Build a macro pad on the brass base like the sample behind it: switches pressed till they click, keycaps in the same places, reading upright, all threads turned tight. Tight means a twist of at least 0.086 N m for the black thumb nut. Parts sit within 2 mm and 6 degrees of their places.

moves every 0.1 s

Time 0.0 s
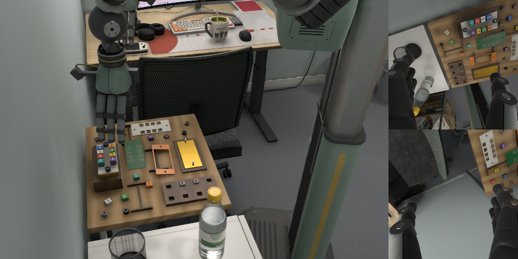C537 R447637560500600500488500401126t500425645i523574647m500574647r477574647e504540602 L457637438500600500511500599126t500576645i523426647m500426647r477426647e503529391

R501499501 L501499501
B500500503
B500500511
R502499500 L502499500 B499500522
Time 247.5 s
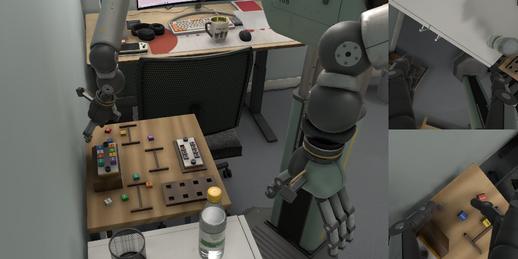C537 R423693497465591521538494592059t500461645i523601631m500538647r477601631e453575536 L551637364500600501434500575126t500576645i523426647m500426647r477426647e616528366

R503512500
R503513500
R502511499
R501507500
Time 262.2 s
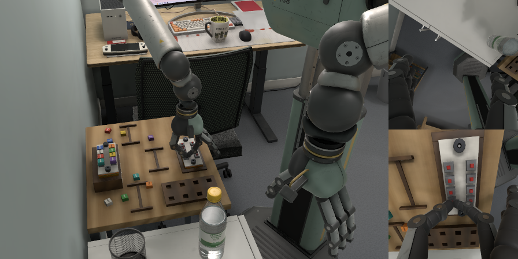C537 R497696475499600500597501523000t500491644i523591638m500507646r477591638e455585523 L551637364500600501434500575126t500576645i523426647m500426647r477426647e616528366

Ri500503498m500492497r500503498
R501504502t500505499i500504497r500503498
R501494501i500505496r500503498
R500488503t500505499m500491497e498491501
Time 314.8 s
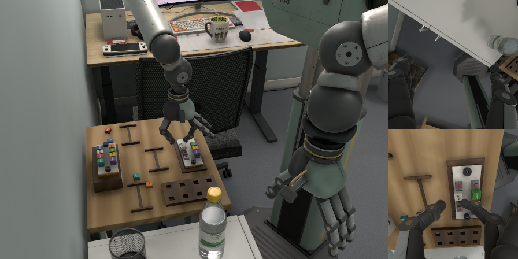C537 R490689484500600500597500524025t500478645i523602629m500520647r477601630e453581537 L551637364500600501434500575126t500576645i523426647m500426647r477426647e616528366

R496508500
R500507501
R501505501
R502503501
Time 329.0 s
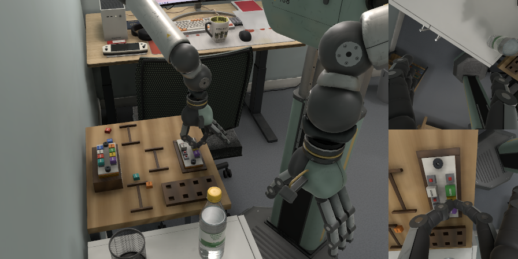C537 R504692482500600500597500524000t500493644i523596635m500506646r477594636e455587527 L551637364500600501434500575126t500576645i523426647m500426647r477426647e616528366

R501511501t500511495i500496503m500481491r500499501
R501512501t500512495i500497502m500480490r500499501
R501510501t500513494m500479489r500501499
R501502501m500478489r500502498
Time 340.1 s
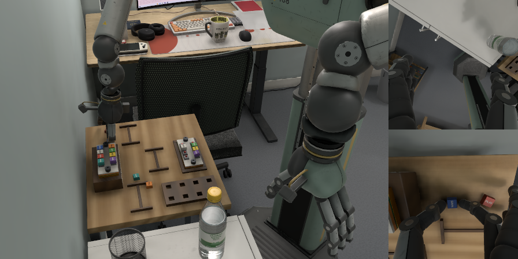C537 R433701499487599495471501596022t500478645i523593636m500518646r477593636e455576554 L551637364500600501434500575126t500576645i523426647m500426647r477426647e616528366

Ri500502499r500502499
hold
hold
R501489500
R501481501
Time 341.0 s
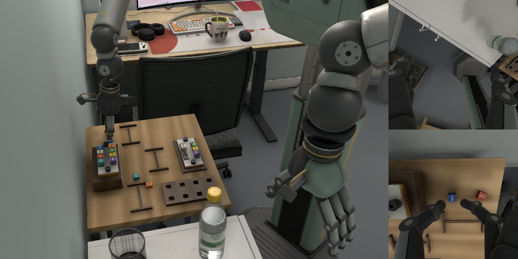C537 R433694499487599496471500596025t500478645i523600631m500520646r477600631e455573557 L551637364500600501434500575126t500576645i523426647m500426647r477426647e616528366

hold
Rr500502498
R501501501i500501499
R501507500r500501500
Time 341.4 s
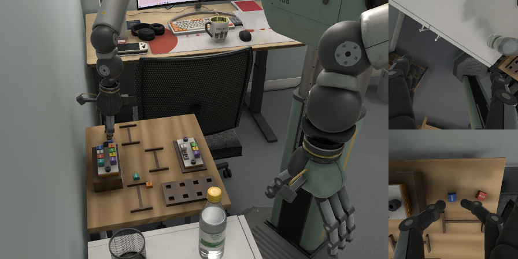C537 R433694499487599496471500596025t500478645i523602630m500520647r477602629e455573557 L551637364500600501434500575126t500576645i523426647m500426647r477426647e616528366

R501514499499499500500
R501515499
R501514500
R501509500
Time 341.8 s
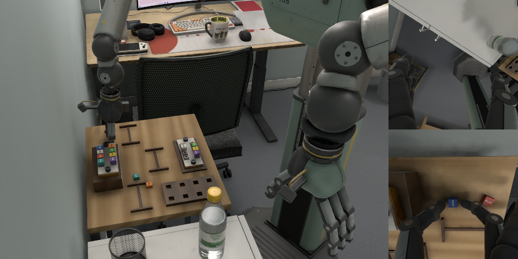C537 R433701498487599495470501595025t500478645i523602629m500520647r477603629e455576554 L551637364500600501434500575126t500576645i523426647m500426647r477426647e616528366

R501505501
hold
R501501501
Rm500501500
Rt500499500
Rt500501500m500499500
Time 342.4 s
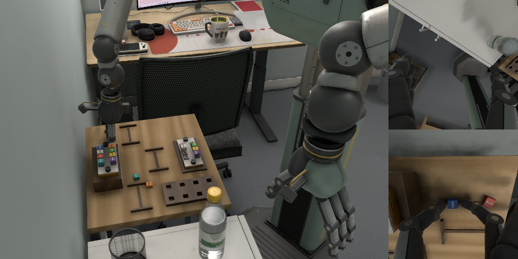C537 R433701498487599495470501595025t500478645i523602629m500521646r477602629e455577554 L551637364500600501434500575126t500576645i523426647m500426647r477426647e616528366

R501500500t500504500m500496500
R502499500
Rt500504500m500496500
R501499501t500504500m500496500
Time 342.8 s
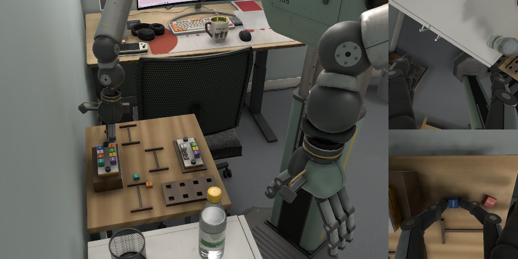C537 R433701498487599495470501595018t500481645i523602629m500517646r477602629e455576554 L551637364500600501434500575126t500576645i523426647m500426647r477426647e616528366

Rt500504500m500496500
Rt500504500m500496500
Rt500499500m500500501
Rt500503499i500499501m500495498r500499501
Rt500505498i500494505m500492497r500496504
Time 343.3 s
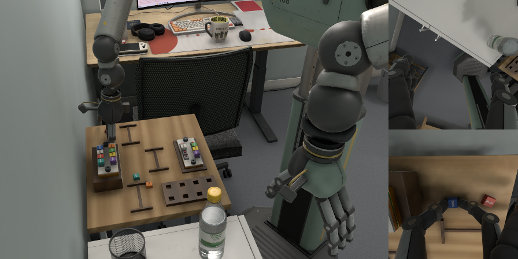C537 R433701498487599495470501595014t500483645i523602630m500514646r477602630e455576554 L551637364500600501434500575126t500576645i523426647m500426647r477426647e616528366

Rr500493506
Rt500506498i500494505r500493506
Ri500494505r500494505
R501498501i500493505r500495504
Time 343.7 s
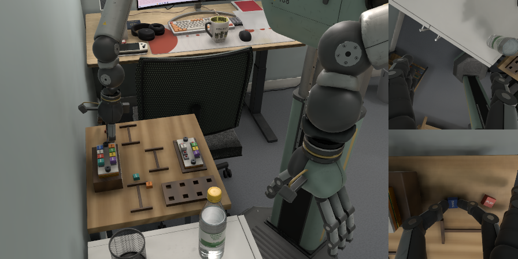C537 R433701498487599495470501595012t500484645i523595636m500514646r477594636e455576554 L551637364500600501434500575126t500576645i523426647m500426647r477426647e616528366

R501490501i500493505
R503482500500501500500
R514482498500503500500i500495503
R525487497501508500500
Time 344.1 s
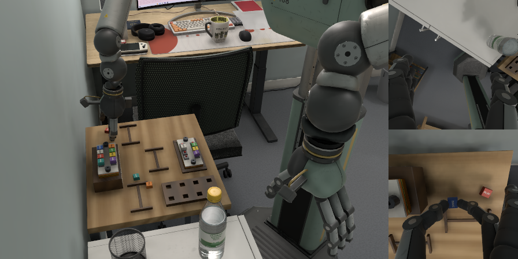C537 R437695498487599496473501596012t500484645i523588640m500514646r477592638e455574557 L551637364500600501434500575126t500576645i523426647m500426647r477426647e616528366

R522493497500524500500
R514497497500541500500i500497501r500499500
R510499498500549500500
R510499498500550500500i500497501
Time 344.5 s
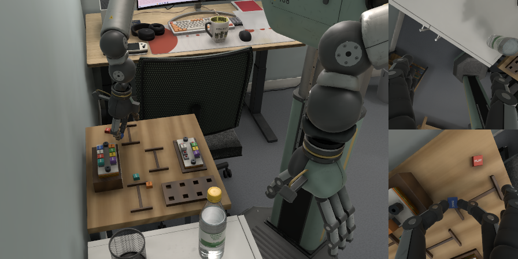C537 R443694497487599504532500595012t500484645i523584642m500514646r477590639e455576554 L551637364500600501434500575126t500576645i523426647m500426647r477426647e616528366

R513499498500550500500i500498501r500496502e497506482
R517498498500550500500r500494504
R520497497500550500500
R522498498500550500500r500495503
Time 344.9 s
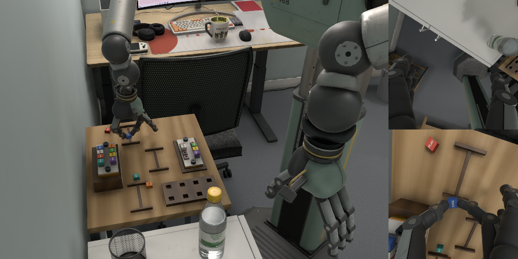C537 R450693496493599512588501548012t500484645i523583643m500514646r477585642e454579548 L551637364500600501434500575126t500576645i523426647m500426647r477426647e616528366

R522498498500550500500r500498501
R521498497500550499500
R521498497500550499500e501506497
R521498498500550500500r500499500e501504499
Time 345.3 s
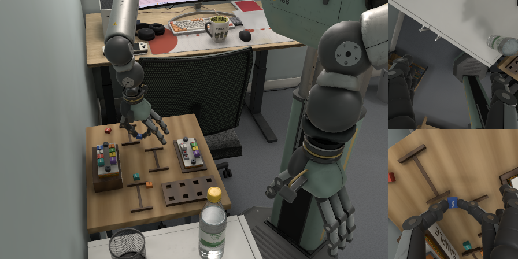C537 R460693494503599513597500475012t500484645i523583643m500514646r477584643e455583547 L551637364500600501434500575126t500576645i523426647m500426647r477426647e616528366

R522498498500550500500
R522499499500550500500
R522498498500550500500
R522498498500551500500
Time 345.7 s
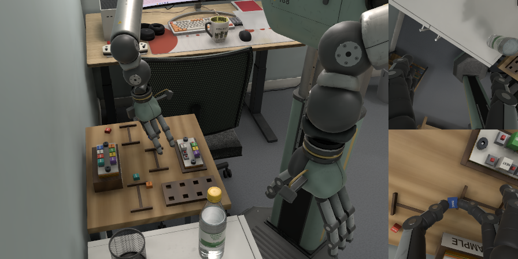C537 R469692493511599508554500416012t500484645i523582643m500514646r477583643e456586551 L551637364500600501434500575126t500576645i523426647m500426647r477426647e616528366

R521498498500550500500
R522498498499550500500
R522498498499550500500e505502515
R522498499500550499500
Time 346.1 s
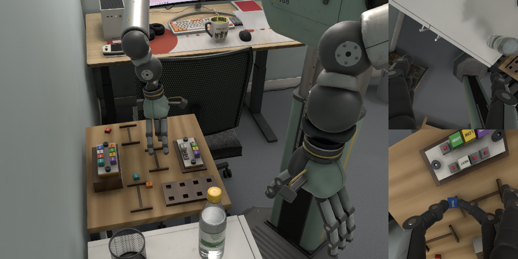C537 R478691492513599497481500402012t500484645i523582643m500514646r477583643e459588559 L551637364500600501434500575126t500576645i523426647m500426647r477426647e616528366

R522498498500549500500
R523499498500550500500
R523498498499550500500
R521498498499548500500e504505505
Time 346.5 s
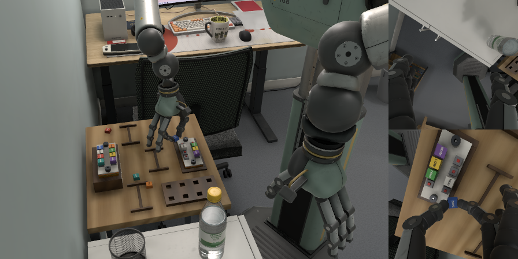C537 R488691491508599489420500440012t500484645i523582643m500514646r477583643e461590564 L551637364500600501434500575126t500576645i523426647m500426647r477426647e616528366

R518499499500541500500
R515499499500532500500
R509499499500518500500
hold
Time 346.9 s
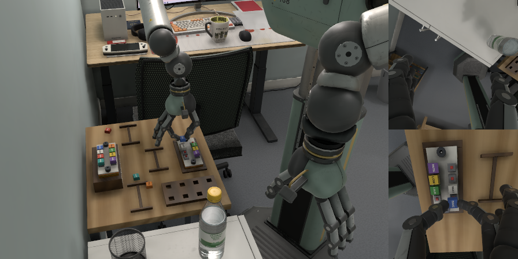C537 R492691490503599487403500475012t500484645i523582643m500514646r477583643e462593564 L551637364500600501434500575126t500576645i523426647m500426647r477426647e616528366

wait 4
R500499501
hold
hold
hold
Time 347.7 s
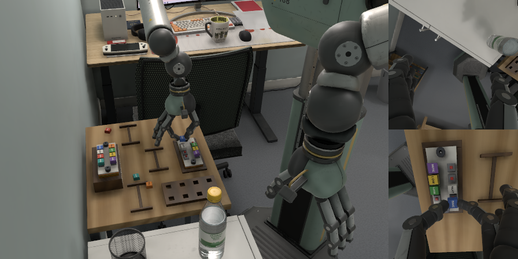C537 R492690490503599487403500475012t500484645i523582643m500514646r477583643e462592564 L551637364500600501434500575126t500576645i523426647m500426647r477426647e616528366

R500505501500501500500
R500511500
R500510500
R501506500
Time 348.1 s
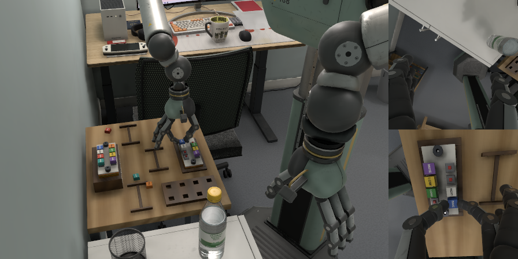C537 R492694490503599487403500476012t500484645i523582643m500514646r477583643e463594564 L551637364500600501434500575126t500576645i523426647m500426647r477426647e616528366

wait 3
Rt500503499m500494498
Rt500501500m500498500
Rt500499500m500501500
hold
Rt500499500m500501500
Rt500499500m500501500
Rt500498500m500502500
hold
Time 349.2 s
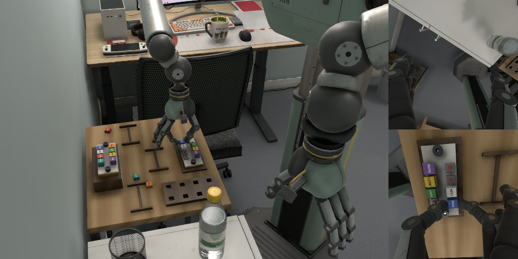C537 R492695490503599487403500476017t500481645i523582643m500516647r477583643e463594564 L551637364500600501434500575126t500576645i523426647m500426647r477426647e616528366

Rm500501500
Ri500505498r500505497
R501499501i500511493m500501500r500512493
Ri500514491r500513492
Ri500513491r500512492
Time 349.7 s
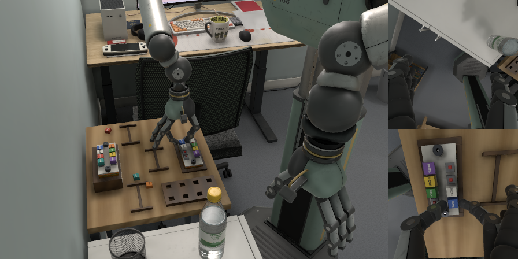C537 R492694490503599487403500476019t500481645i523591638m500518647r477592637e463594564 L551637364500600501434500575126t500576645i523426647m500426647r477426647e616528366

Ri500510493r500509493
Ri500506495r500507494
hold
Ri500502498
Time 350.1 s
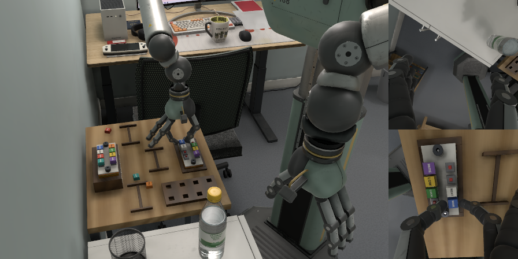C537 R492694490503599487403500476020t500481645i523600631m500518647r477601630e463594564 L551637364500600501434500575126t500576645i523426647m500426647r477426647e616528366

R501498500
R501490501i500503497
R501482500500498500500
R503481498500488500500
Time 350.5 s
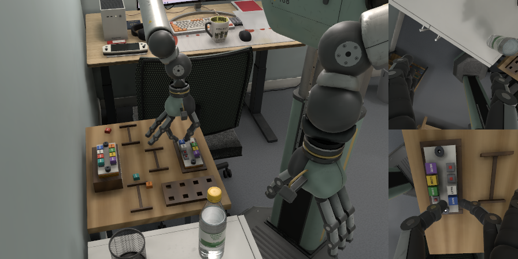C537 R492691490503599487403500474020t500481645i523600631m500518647r477602629e462593564 L551637364500600501434500575126t500576645i523426647m500426647r477426647e616528366

R506483496501476500500
R508487495502463501500e492496480
R508490494502454501500e491497474
R509492493502450501500e492499472
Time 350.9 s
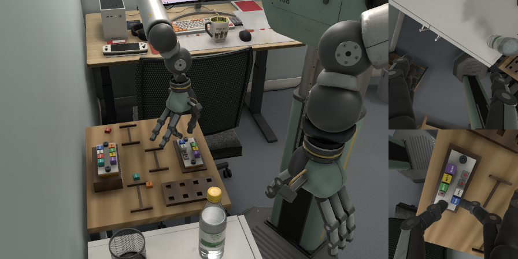C537 R495685488508599491428500430020t500481645i523600631m500518647r477602629e459591557 L551637364500600501434500575126t500576645i523426647m500426647r477426647e616528366

R510493492502449502500e490496468
R510495493501449502500e490490463
R510497494501450502500e490485461
R510498494500450502500e492483462
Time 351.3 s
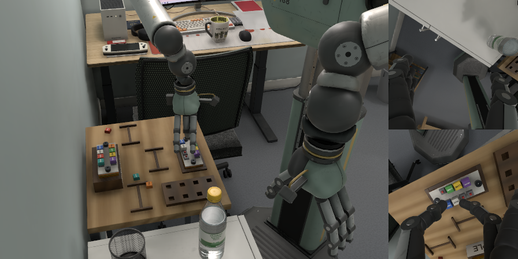C537 R499683485508600500497500400020t500481645i523600631m500518647r477602629e455587543 L551637364500600501434500575126t500576645i523426647m500426647r477426647e616528366

R509499494499449502500e496486463
R509500494499448502500e498492468
R509501495499449502500
R510504495498449502500
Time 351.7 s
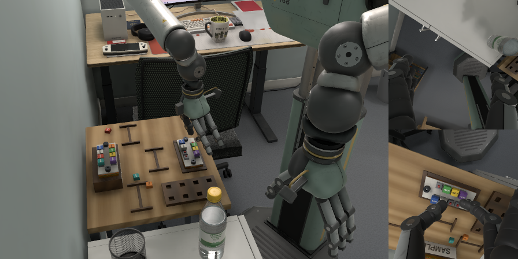C537 R503683482504600503568500427020t500481645i523600631m500518647r477602629e454583529 L551637364500600501434500575126t500576645i523426647m500426647r477426647e616528366

R511506494498450501500
R511509493498449501500e503503479
R510510494498450500500e503502483
R508509495498458500500e503502488
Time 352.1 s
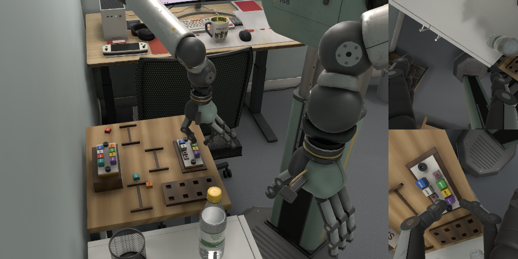C537 R507687479500600502600500493020t500481645i523600631m500518647r477602629e455585521 L551637364500600501434500575126t500576645i523426647m500426647r477426647e616528366

R507507496498467500500
R504504499499482500500
R502501501500494500500
hold
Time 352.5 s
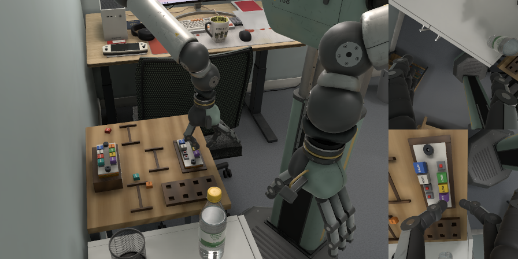C537 R509689478500600500597500524020t500481645i523600631m500518647r477602629e456586518 L551637364500600501434500575126t500576645i523426647m500426647r477426647e616528366

hold
R499502501
R499505501
R499506501
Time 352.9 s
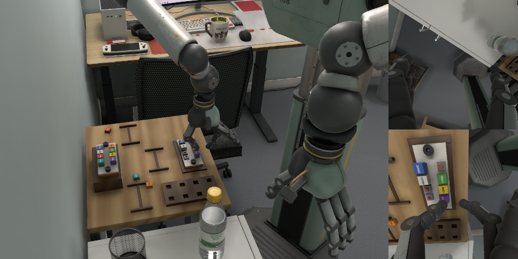C537 R509691478500600500597500524020t500481645i523600631m500518647r477602629e456586519 L551637364500600501434500575126t500576645i523426647m500426647r477426647e616528366

R500505500
R500504500
R501503501499500500500
hold
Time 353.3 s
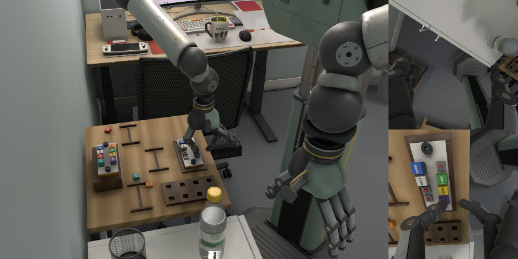C537 R508692478500600500597500524020t500481645i523600631m500518647r477602629e457587519 L551637364500600501434500575126t500576645i523426647m500426647r477426647e616528366

R501501502
R502501502
hold
R502501502
hold
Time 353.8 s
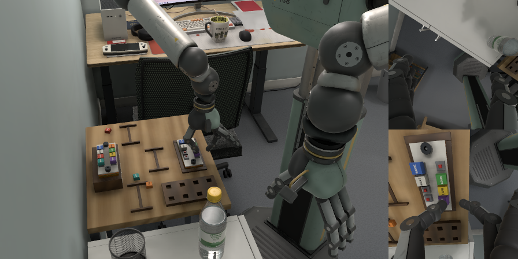C537 R509692478500600499597500524020t500480645i523600631m500518647r477602629e457588519 L551637364500600501434500575126t500576645i523426647m500426647r477426647e616528366

Rt500500501
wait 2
R502502502t500501500
R503503502
hold
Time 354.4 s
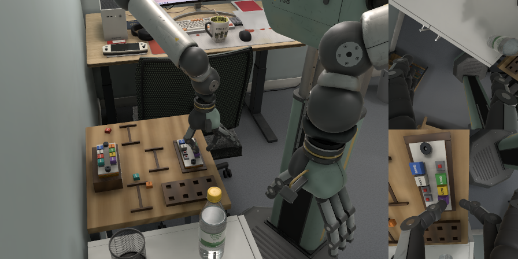C537 R509692478499600499597501524021t500479645i523600631m500518647r477602629e457588519 L551637364500600501434500575126t500576645i523426647m500426647r477426647e616528366

hold
Rt500502500
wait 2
R503502502t500503500
R504502502
hold
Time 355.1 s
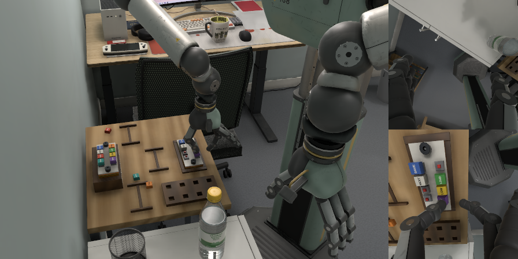C537 R509692478499600499597501524022t500478646i523600631m500518647r477602629e457588518 L551637364500600501434500575126t500576645i523426647m500426647r477426647e616528366

hold
Rt500504499
R503503502t500505499
hold
Rt500505499
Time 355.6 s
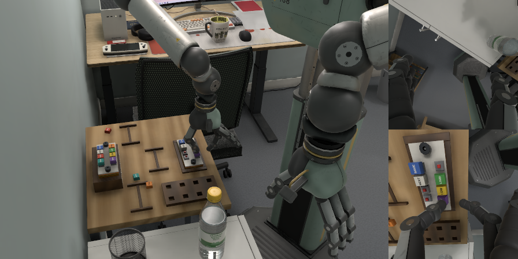C537 R509692478499600499597501524022t500479645i523600631m500518647r477602629e457588518 L551637364500600501434500575126t500576645i523426647m500426647r477426647e616528366

Rt500506499
hold
R504503503
hold
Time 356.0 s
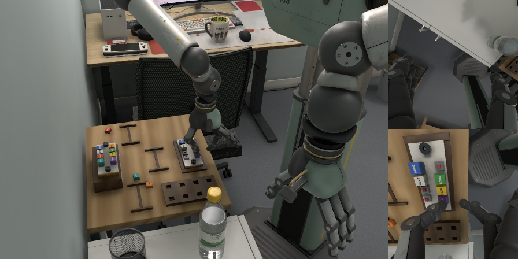C537 R509692478499600499597501524020t500480645i523600631m500518647r477602629e457588518 L551637364500600501434500575126t500576645i523426647m500426647r477426647e616528366

Rt500505499
R502502502t500504499
Rt500502499
hold
Rt500499500
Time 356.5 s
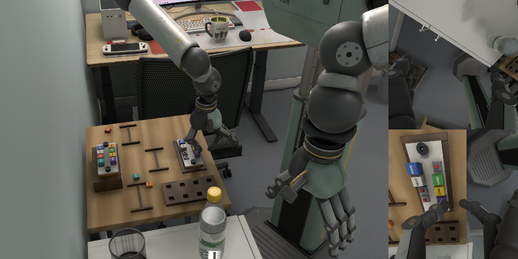C537 R510693478500600499597500524016t500485644i523600631m500518647r477602629e457588518 L551637364500600501434500575126t500576645i523426647m500426647r477426647e616528366

Rt500498501
R502500502t500497501
R502499502t500497501
R501497502t500496501
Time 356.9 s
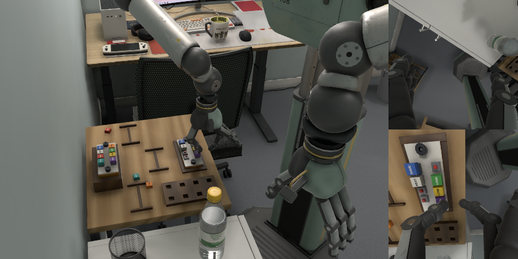C537 R511692478500600500597500524018t500483644i523600631m500518647r477602629e457588518 L551637364500600501434500575126t500576645i523426647m500426647r477426647e616528366

R501495501
R501492501
R501491501
R500493501
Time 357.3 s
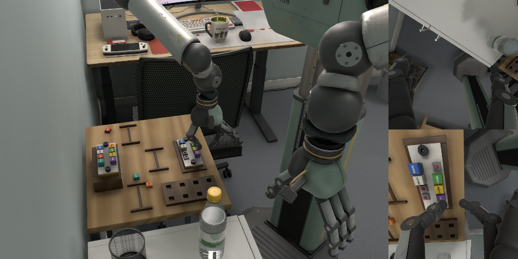C537 R511689478500600500597500524020t500480645i523600631m500518647r477602629e457587518 L551637364500600501434500575126t500576645i523426647m500426647r477426647e616528366

hold
hold
hold
R495500507t500503500i500502498m500496500
R488500514t500505500m500495500
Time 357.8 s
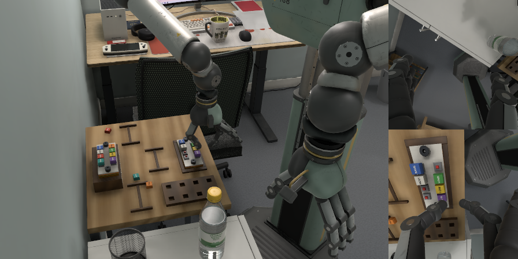C537 R510689479500600500597500524019t500480645i523600631m500517647r477602629e456586520 L551637364500600501434500575126t500576645i523426647m500426647r477426647e616528366

R480499523m500495500
R475499530t500505500m500495500
R472500534t500505500i500503497m500495500e497487549
R473500532t500505500m500495500
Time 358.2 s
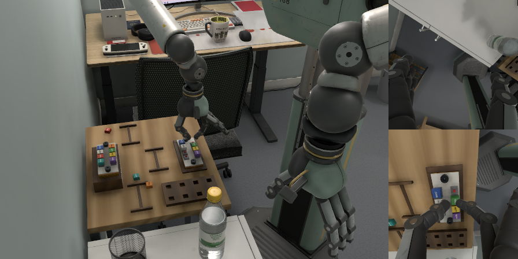C537 R499689491500600500597500524008t500486645i523599632m500511647r477602629e454582538 L551637364500600501434500575126t500576645i523426647m500426647r477426647e616528366

R477499526t500505500m500495500
R483499520t500505500m500495500
R491500511t500505500m500495500
Rt500501500m500498499
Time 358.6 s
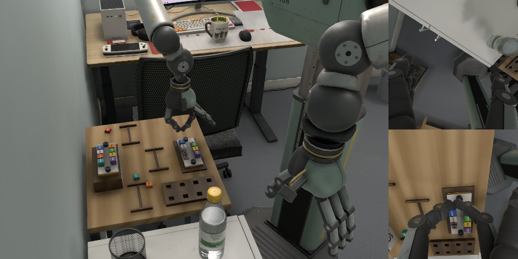C537 R491689499500600500597500524000t500491645i523599632m500507647r477602629e455579552 L551637364500600501434500575126t500576645i523426647m500426647r477426647e616528366

Rt500508497i500502498m500487494r500498502
Rt500512494i500497502m500481490r500494505
R501500499t500505498i500492506m500492497r500494505
R503501494t500503499i500496503m500495498r500494505
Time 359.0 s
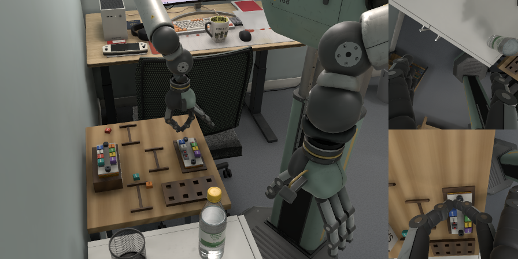C537 R491689499500600500597500524000t500492645i523593637m500505646r477598633e455579552 L551637364500600501434500575126t500576645i523426647m500426647r477426647e616528366

R504502486501500500500t500502499i500501499r500494505
R505502479m500495498r500493505
R506501477i500505496r500496503
R504502485i500506496r500499501
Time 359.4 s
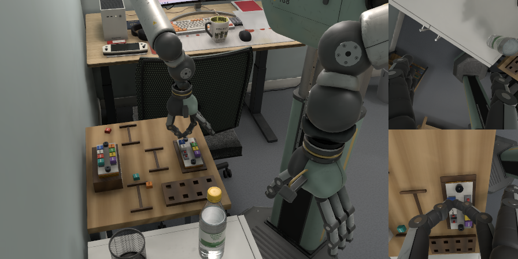C537 R493690491500600501597500524000t500491645i523590639m500505647r477591638e454581542 L551637364500600501434500575126t500576645i523426647m500426647r477426647e616528366

R502504496r500499500
R501507501m500496498r500501499
R500509502r500502498
R501510502t500502498r500500499
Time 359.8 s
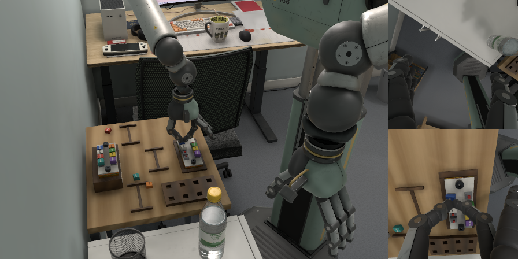C537 R493693490500600501597500524000t500491645i523594637m500506646r477592637e454583540 L551637364500600501434500575126t500576645i523426647m500426647r477426647e616528366

R501511502t500505497i500503498m500491496r500501499
R501511502t500505498i500503497m500489495r500501499
R500509502t500506498m500487495
R500501502t500507498i500501499m500486494e499497498
